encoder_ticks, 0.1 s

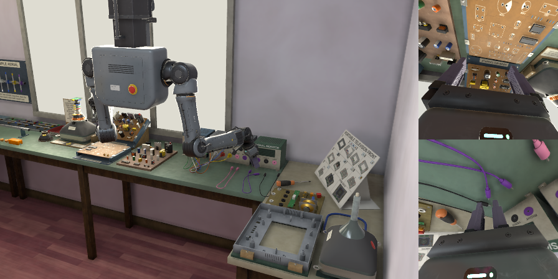R joints -10 9 24 98 -9 -71 34, 402 -506 69, 27 -28 -92, 72 69 0, 21. L joints -5 -10 33 124 53 -100 -87, 337 439 184, 39 -1 -92, 2 100 0, 94. Torso joints 528. Base. Camera -1500 -1006 887, 87 36 -33, 38 -92 0
1934,2154,2325,3162,1950,1239,2439,21,1992,1936,2427,3461,2646,911,1058,94,528,0,0,2048

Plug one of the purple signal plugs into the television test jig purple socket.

1941,2178,2278,3124,2018,1249,2476,21,1992,1936,2428,3461,2646,911,1058,94,528,0,0,2048
